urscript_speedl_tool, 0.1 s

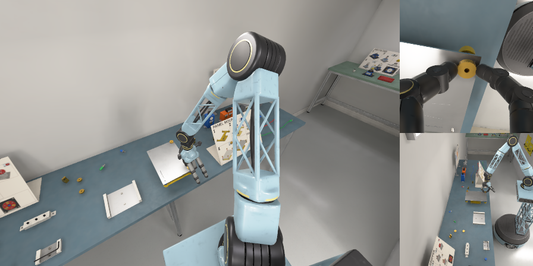R -67 807 579, 0 100 0, 65 0 -76, 24, tips 0 -24 176, 30 124 157, 0 23 178, -30 125 157. Base. Camera 928, 0 68 74, 100 0 0

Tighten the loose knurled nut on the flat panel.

speedl(in_tool([0.002, -0.003, -0.001, 0.00, 0.00, 0.92]), a=5)
rq_move(245)
set_thumb([0.000, 0.090, -0.040])
set_index([0.000, -0.050, 0.040])
set_middle([0.000, -0.132, -0.058])
set_ring([0.000, -0.040, 0.030])
set_base([0.000, 0.000, 0.00])
